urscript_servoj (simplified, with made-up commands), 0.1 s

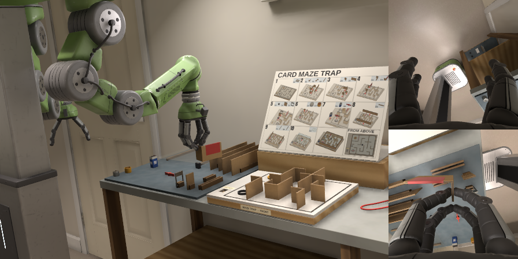R joints -3 -37 83 65 124 144 -39, 421 -177 141, -1 1 -100, -97 26 1, 0, tips 18 -7 145, 18 6 146, -18 5 145, -18 -4 145. L joints 46 -27 77 60 123 144 -136, 341 467 137, 0 0 -100, 83 -55 0, 126, tips 18 74 147, 18 -74 147, -18 -74 147, -18 74 147. Torso joints 778. Base. Camera -624 -1189 462, 71 68 -18, 68 -73 -10
right: servoj([-0.0473, -0.6538, 1.4533, 1.1295, 2.1606, 2.5156, -0.6842])
right: rq_move(255)
right: set_thumb([0.018, -0.007, 0.145])
right: set_index([0.018, 0.006, 0.146])
right: set_middle([-0.018, 0.005, 0.145])
right: set_ring([-0.018, -0.004, 0.145])
left: servoj([0.8027, -0.4711, 1.3477, 1.0556, 2.1523, 2.5055, -2.3778])
left: rq_move(0)
left: set_thumb([0.018, 0.074, 0.147])
left: set_index([0.018, -0.074, 0.147])
left: set_middle([-0.018, -0.074, 0.147])
left: set_ring([-0.018, 0.074, 0.147])
set_torso([0.778])
set_base([0.000, 0.000, 0.0000])

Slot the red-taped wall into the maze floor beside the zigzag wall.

right: servoj([0.1121, -0.4980, 1.4379, 0.9643, 2.1905, 2.4583, -0.8919])
right: set_thumb([0.018, 0.022, 0.126])
right: set_index([0.018, -0.035, 0.114])
right: set_middle([-0.018, -0.033, 0.116])
right: set_ring([-0.018, 0.035, 0.114])
left: servoj([0.8026, -0.4726, 1.3488, 1.0560, 2.1512, 2.5059, -2.3784])
set_base([0.000, 0.000, -0.0003])
